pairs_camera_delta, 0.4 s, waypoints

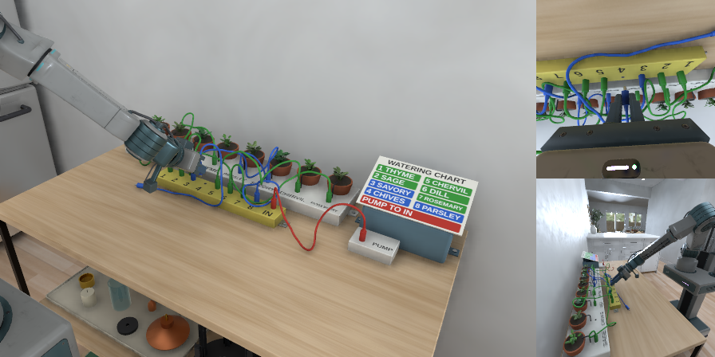R -178 -27 1099, 35 24 91, -87 -28 40, 12. Base. Camera 625, 4 -86 -51

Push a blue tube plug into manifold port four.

position x=+7 y=+9 z=+18 rotation rx=+1.2 ry=+0.4 rz=-0.6 grip=-12 | base forward=+0 left=+0 turn_left=+0.0
